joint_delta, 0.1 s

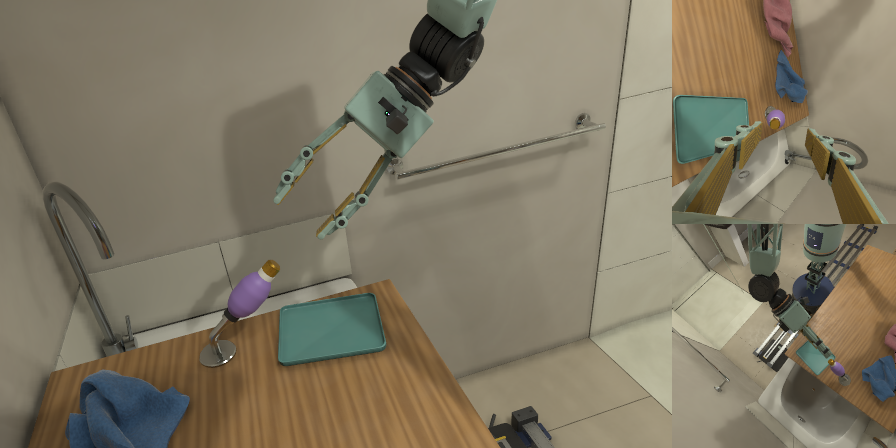R joints -14 52 98 79 49 148, 821 461 247, 1 77 -64, 33 60 73, 79. Torso joints 239. Base. Camera 46 563 638, 86 -16 -48, -26 -96 -14

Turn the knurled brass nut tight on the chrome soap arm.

done
